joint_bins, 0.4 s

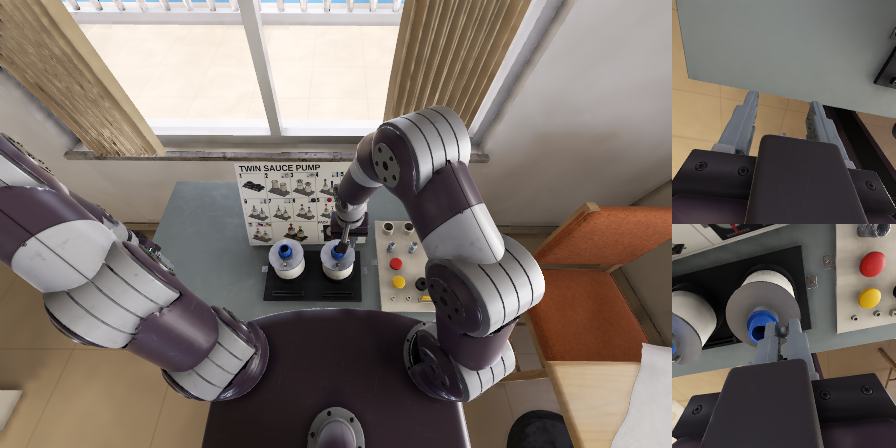R joints -27 22 30 104 -2 24 31, 372 -34 185, 0 -2 -100, -3 -100 2, 12. L joints 52 26 15 113 0 27 -51, 274 467 214, -1 -1 -100, 2 -100 1, 54. Torso joints 810. Base. Head 0 58. Camera 10 2 863, 53 0 -85, 0 -100 0

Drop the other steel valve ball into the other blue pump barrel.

115 130 128 125 126 129 138 0 128 128 128 128 128 128 128 146 128 128 128 128 128 128
